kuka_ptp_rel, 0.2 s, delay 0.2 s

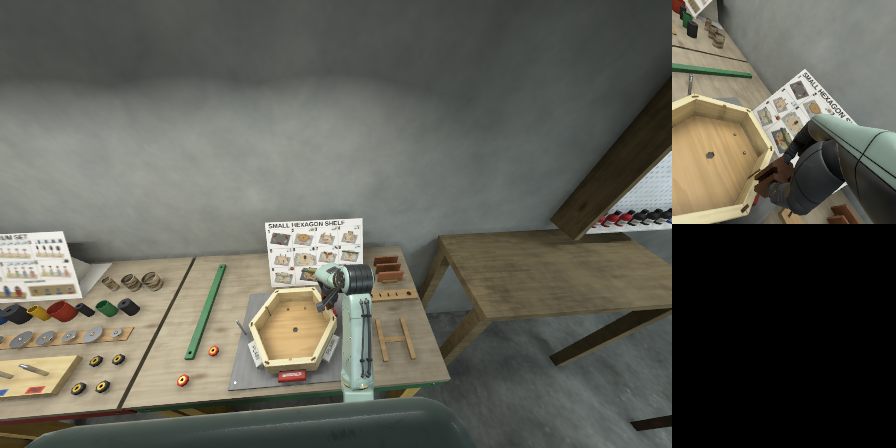R joints -86 11 121 18 -99 -23, 36 494 209, 1 0 -100, -46 89 0, 19, tips 20 30 148, 20 82 149, 8 54 76, -13 52 67. Torso joints 755. Base. Head 86 42. Camera 36 84 902, 5 74 -67, 100 -7 0

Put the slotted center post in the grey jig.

PTP_REL {A1 -4.21, A2 -0.22, A3 -3.28, A4 2.90, A5 1.06, A6 -6.18}
GRIP(4.4)
